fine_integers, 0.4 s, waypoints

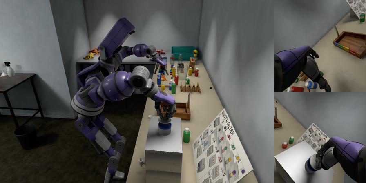R 498 -526 357, 0 0 -100, 96 27 0, 8, tips 14 33 124, 25 56 125, 6 57 125, -10 43 56. L 438 342 233, 0 0 -100, -97 25 0, 71, tips 15 12 123, 16 -104 124, 6 -44 75, -10 -40 66. Base. Camera 518 -1245 818, -17 89 -43, 98 17 -4
49765,-52559,35653,19024,24967,42,846,1444,3349,12413,2474,5641,12528,573,5749,12491,-984,4293,5571,43785,34206,23267,19187,-24844,-14,7072,1482,1197,12307,1552,-10389,12436,631,-4361,7473,-979,-4020,6586,0,0,0

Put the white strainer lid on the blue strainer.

49933,-52515,35354,19033,24947,21,0,1926,5351,11710,2073,4140,11830,572,5149,12193,-982,4297,5564,43799,34220,23254,19185,-24845,-16,7084,1492,1147,12359,1579,-10508,12381,629,-4360,7461,-978,-4036,6551,12,14,2
